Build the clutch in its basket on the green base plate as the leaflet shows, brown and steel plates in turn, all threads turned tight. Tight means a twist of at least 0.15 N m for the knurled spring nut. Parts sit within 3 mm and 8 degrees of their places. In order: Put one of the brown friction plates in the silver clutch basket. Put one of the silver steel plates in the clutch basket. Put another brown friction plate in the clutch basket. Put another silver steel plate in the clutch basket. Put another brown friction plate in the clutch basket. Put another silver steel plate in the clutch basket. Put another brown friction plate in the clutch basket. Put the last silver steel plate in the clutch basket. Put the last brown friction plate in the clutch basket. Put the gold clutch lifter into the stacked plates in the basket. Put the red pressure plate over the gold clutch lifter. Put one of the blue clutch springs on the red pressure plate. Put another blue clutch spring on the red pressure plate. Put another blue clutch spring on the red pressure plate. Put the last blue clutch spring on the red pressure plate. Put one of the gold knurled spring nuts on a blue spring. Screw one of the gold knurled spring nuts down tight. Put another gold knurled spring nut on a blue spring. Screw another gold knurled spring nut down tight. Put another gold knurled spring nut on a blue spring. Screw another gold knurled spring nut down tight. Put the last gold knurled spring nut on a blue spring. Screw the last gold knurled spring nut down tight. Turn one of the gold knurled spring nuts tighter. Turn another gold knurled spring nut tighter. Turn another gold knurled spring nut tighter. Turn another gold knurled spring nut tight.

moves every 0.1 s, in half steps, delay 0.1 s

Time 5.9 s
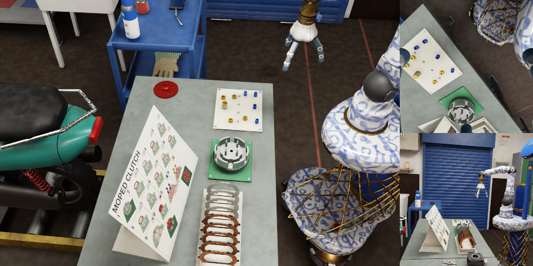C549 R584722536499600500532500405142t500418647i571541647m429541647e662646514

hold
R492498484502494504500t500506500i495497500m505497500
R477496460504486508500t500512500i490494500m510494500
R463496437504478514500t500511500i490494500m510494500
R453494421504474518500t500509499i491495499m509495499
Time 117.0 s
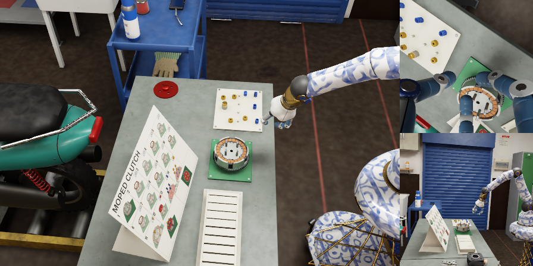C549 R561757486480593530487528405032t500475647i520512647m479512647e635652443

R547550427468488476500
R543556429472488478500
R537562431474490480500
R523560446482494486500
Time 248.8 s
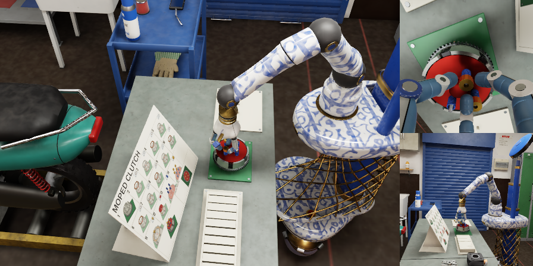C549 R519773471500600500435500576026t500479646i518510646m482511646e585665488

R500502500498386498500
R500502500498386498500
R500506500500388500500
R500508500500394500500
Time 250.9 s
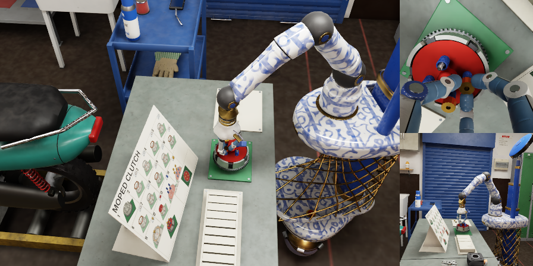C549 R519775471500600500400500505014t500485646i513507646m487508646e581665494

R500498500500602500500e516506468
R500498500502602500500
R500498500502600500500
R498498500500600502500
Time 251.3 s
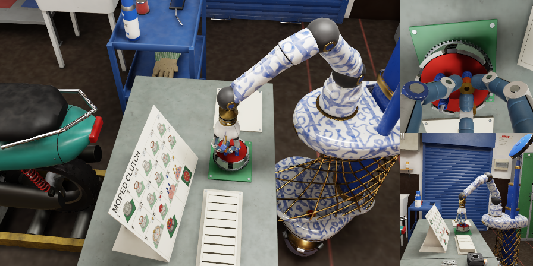C549 R519775471500600500424500565014t500486646i513508646m487507645e584666488

R498498500500602502500
R500498500502602500500
R500498502502600500500
R500498502502598500500
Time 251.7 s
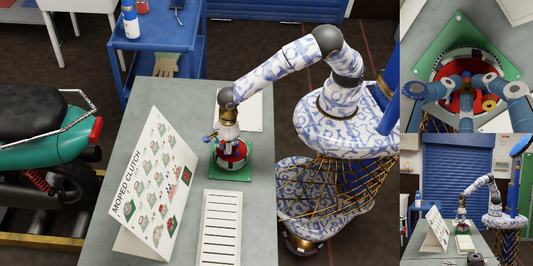C549 R519775471500600500488500599014t500486646i513507646m487507645e586667483

R500498502502588502500
R500498502502578500500
R500498502500572500500
R500498502500566500500i482493490
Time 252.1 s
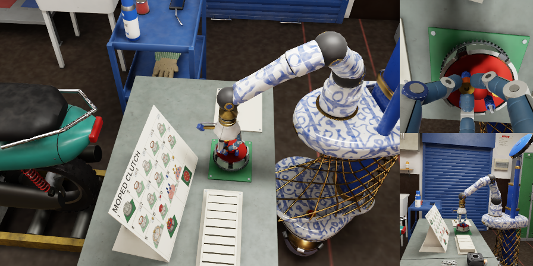C549 R519775471500600500556500583014t500486646i514506646m488509645e588670477

R500498502500542500500
Rt500513493i482497491m512488492
hold
R502498500i481497490m511487491
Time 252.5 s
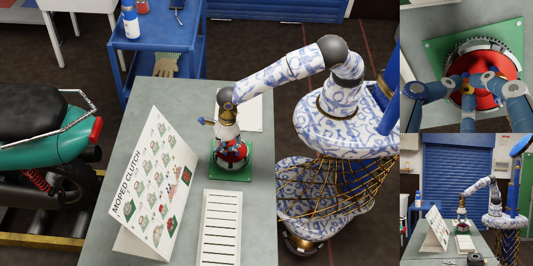C549 R519775471500600500575500566013t500486646i514504645m488510645e589671475

Rt500510495i487496493m509491494
R502496500t500503498i495499498m503497498
Rt500499500i501500500m500501500
R500494500t500499500i501501500m499501500
R500488502t500499500i501501500m498501500
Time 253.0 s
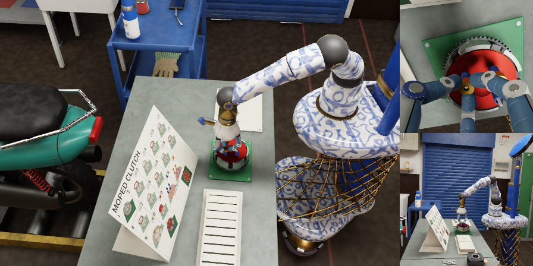C549 R519775471500600500575500566015t500485646i514505646m488510646e589671475

R500468506t500498500i501501500m498501500
R500452518t500494500i504503500m495502500
R503472554t500493500i505505500m495501500
R503504588500496500500i504505500m495500500
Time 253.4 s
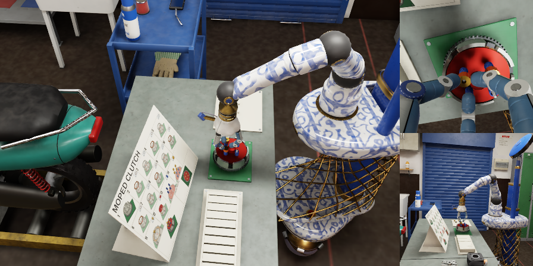C549 R519770472500600500575500566020t500483646i516506646m486512646e591668477

R501518600500474500500m497500501
R501518592500444500500i501502501m498500501
R503518586500416500500
R503520584502398500500
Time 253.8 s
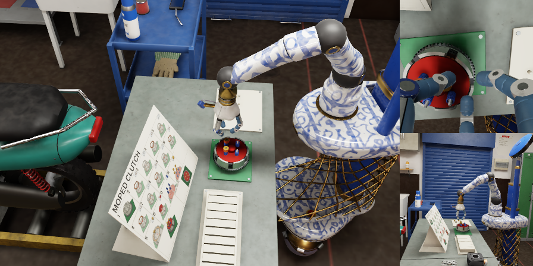C549 R519771492500600499560501580031t500476646i521511646m480512647e588664486

R501518584500390500500
R501518584500386500500
R501518586500386500500
R501518584500386500500
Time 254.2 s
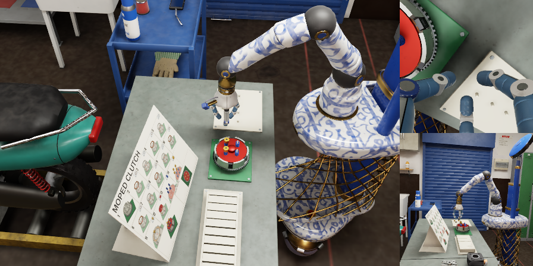C549 R519775510500600500486500599032t500476646i521512647m480512647e583662500

R501518584500386498500
R501518586500388498500
R501518586498388500500
R501518584498388500500
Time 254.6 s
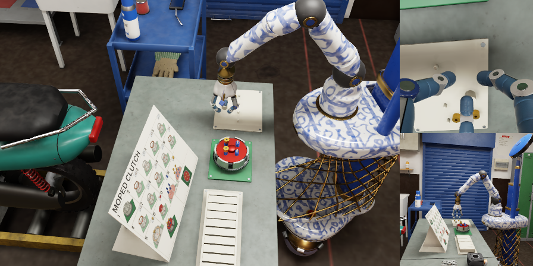C549 R520779528500600500418500557032t500476646i521512647m480512647e578662514

R501518584500388500500
R501518582500386500500
R501518576500386500500
R501520568498390500500
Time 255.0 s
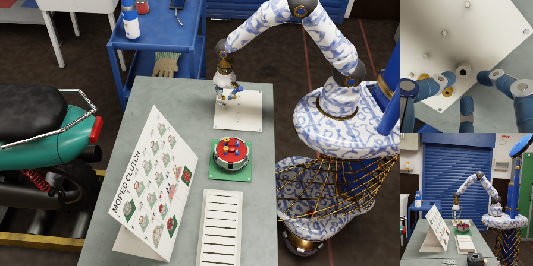C549 R520783544500600500401500488032t500476646i521512647m480512647e576664529

R501522552498406500500e495516550
R501522538500428500500
R500512520502458502500
hold
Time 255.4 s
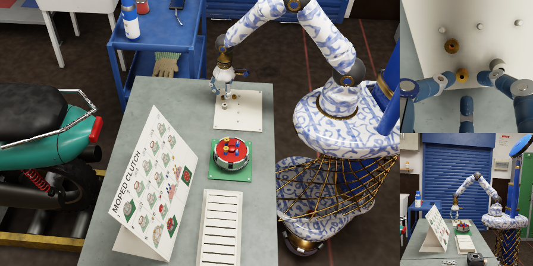C549 R520787557501600500435500424032t500476646i521512647m480512647e574667541

hold
hold
R500516500t500501500i499500500m501499500
R502528500t500503499i494497498m505497498
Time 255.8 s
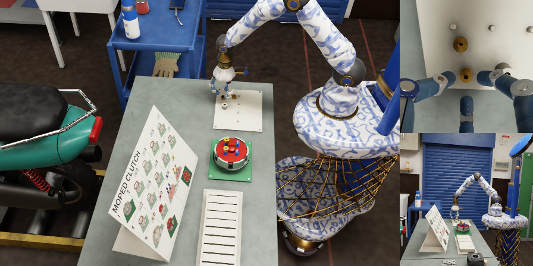C549 R520788559500600500444500417032t500476646i521512647m480512647e574667541

R502530500t500501500i499500500m501499500
R500522500
R500512500
hold
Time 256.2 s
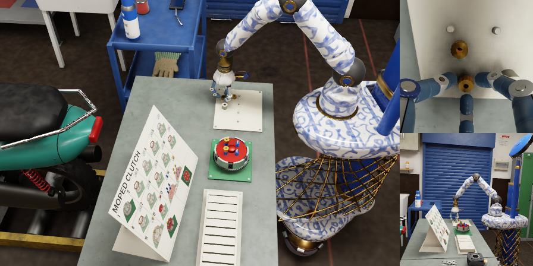C549 R520794559500600500444500417028t500478646i519511646m482511646e572670542

hold
Rt500502500i497498500m502498500
Rt500504500i495497500m504497500
Rt500504500m504497500
Rt500504501i496497500m505498500
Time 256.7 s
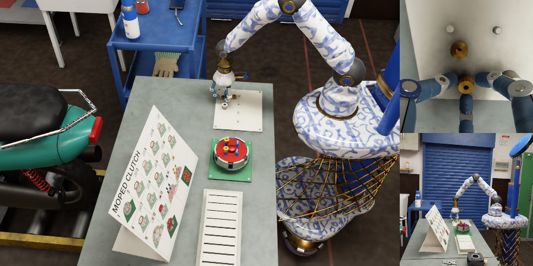C549 R520794559500600500444500417026t500479646i518511647m482510647e572671542

Rt500504501
Rt500502499i496498498m504498498
Rt500506496i490495495m509495495
Rt500509495i486492492m513492492
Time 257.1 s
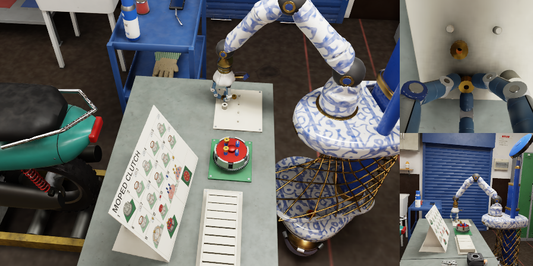C549 R520794559500600500444500417017t500483647i514508647m486508647e572670542

R500496498t500510495i486492492m513492492
R502474492i486492492m514493493
R504452478500496500500
R507452446498472500500
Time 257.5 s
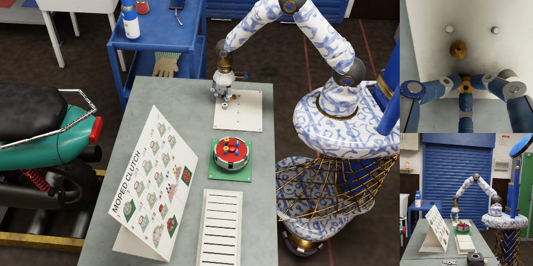C549 R520792558500600500444500417014t500484646i513507646m487507646e573669542

R511466418498444498500
R513474406500418498500
R513476404500400500500
R513476404500390500500
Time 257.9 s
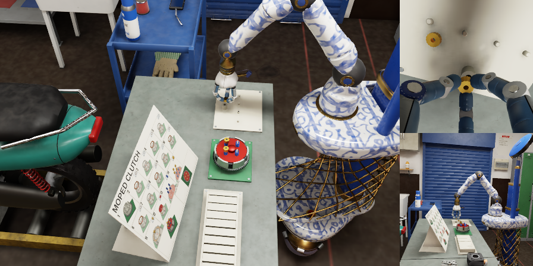C549 R522785546500600500469500405014t500484646i513507646m487507646e578663536

R513476404498390498500
R513476404498390498500
R511476406498390500500
R513476406498390500500
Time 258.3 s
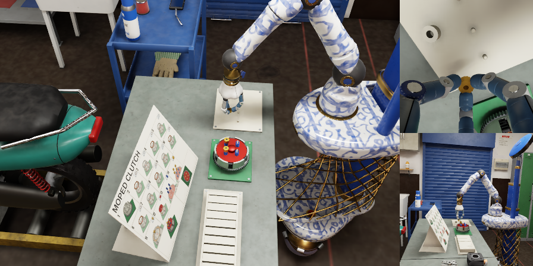C549 R525780525500600500546500411014t500484646i513507646m487507646e582659533

R513476404500390500500
R513476404500390500500
R511478406498390500500
R511480410498390498500
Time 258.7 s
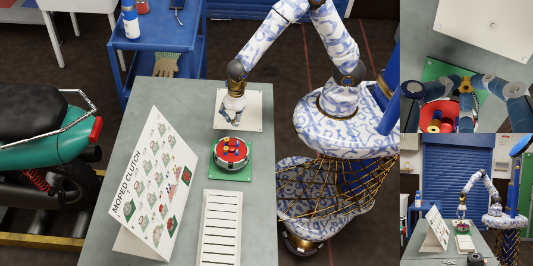C549 R528774502499600501599501483014t500484646i513507646m487507646e583658530

R511480416498392498500
R509488430498408500500e470522516
R505496448498428500500e462530531
R502500472498460500500e472524524
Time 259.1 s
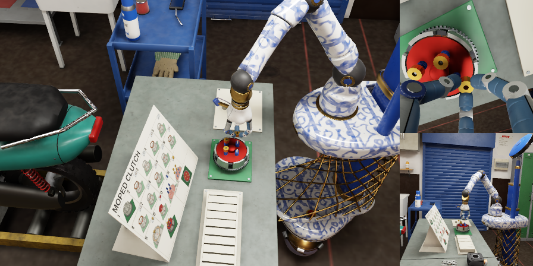C549 R530770486500600500586500550014t500484646i513507646m487507646e579661530

hold
hold
hold
R500500502500500500500
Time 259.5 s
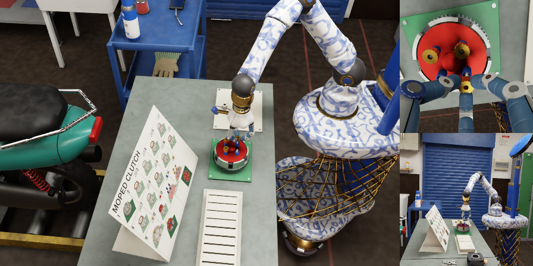C549 R531770481500600500571500570014t500484646i513507646m487507646e576664533

hold
R500500500
R500504500e492508506
R500508502502500498500e488514510
R498510502e486514508
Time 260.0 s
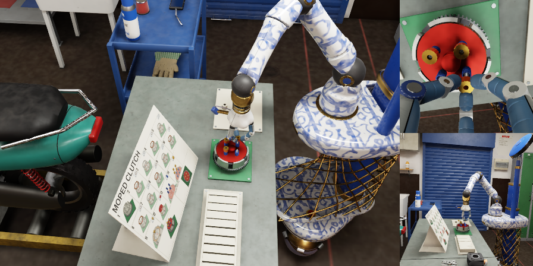C549 R531771481500600500571500570014t500484646i513507646m487507646e575665534

R500510500e488512508
R500508500e490510510
R500508500e490512510
R500508500e490512510
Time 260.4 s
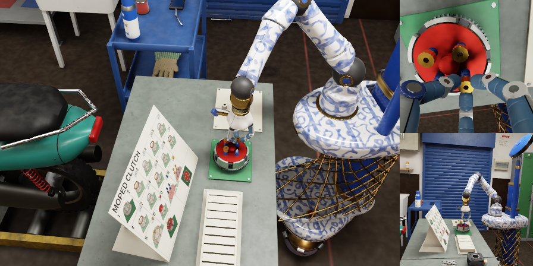C549 R531773481501600501571499570014t500484646i513507646m487507646e573667536

R500508500e492510508
Re496504504
hold
R500500500
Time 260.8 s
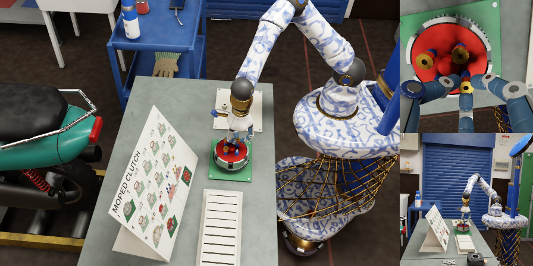C549 R531774481501600501571499570014t500484646i513507646m487507646e571669537

hold
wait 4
R500500500500516502500
R500500500498534504500
R500500500498556502500
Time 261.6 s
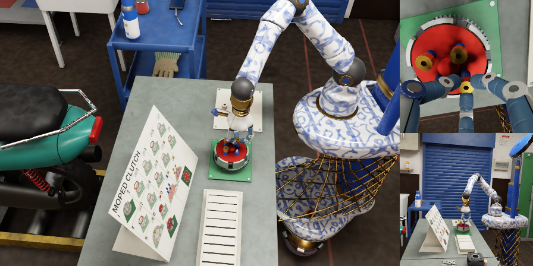C549 R531774481500600501577500564014t500484646i513506646m488507646e572669537

R500500500500578500500
R500502502500598500500i484494492m513491492
R500502502500612500500
R500500502500618500500
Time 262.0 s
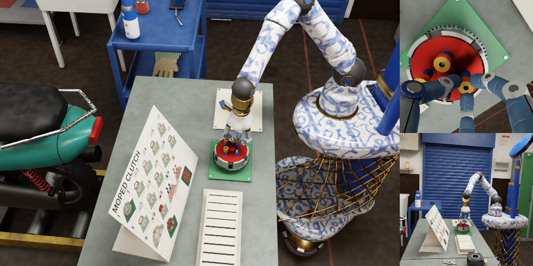C549 R531774481500600500600500509014t500484646i513506646m488508646e575665532

R500500500500620500500
R500502502500620500500
R500502502500620500500
R500502502500620500500
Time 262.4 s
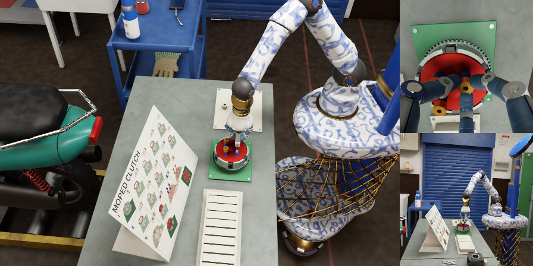C549 R531774481500600500570500429014t500484645i512506646m487507646e578661525

R500502502500620500500
R500502502502620500500
R500502502502620500500
R500502502500620500500
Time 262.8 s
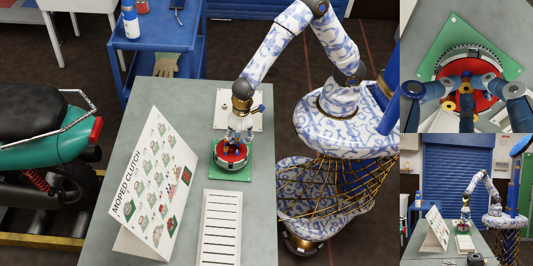C549 R531774481499600500490500401014t500484645i513507646m487508646e582659518

R500502502500618500500
R500502502500620500500
R500502502500620500500
R502502504500620500500
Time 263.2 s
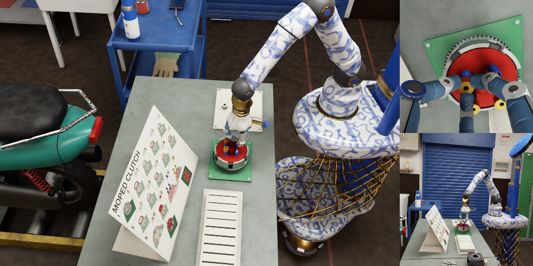C549 R530774481499600500417499445014t500484645i513506646m488508646e584658512

R502502502500620500500
R502502502500618500500t500508496i484494491m513490491
R500502502500618500500
R500502502500620500500
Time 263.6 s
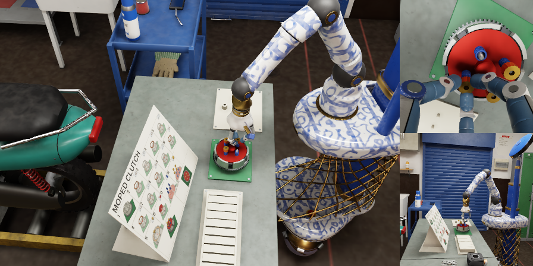C549 R530774481499600500404499528014t500484645i513506646m488507646e586657507

R502502502500620500500
R502502502502620500500i484495492m513492493
R502502502502620500500
R502502502500620500500e508502480
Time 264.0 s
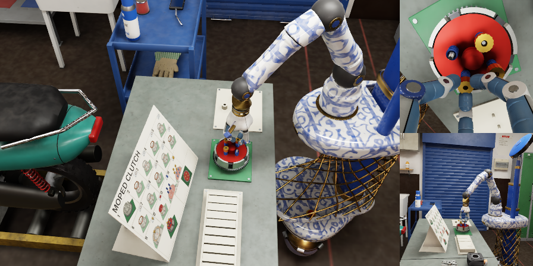C549 R530774481500600500461500592014t500483646i513506646m487506646e588658501

R502502502500620500500
R500502502500620500500
R500502500502618500500
R500502500502618500500
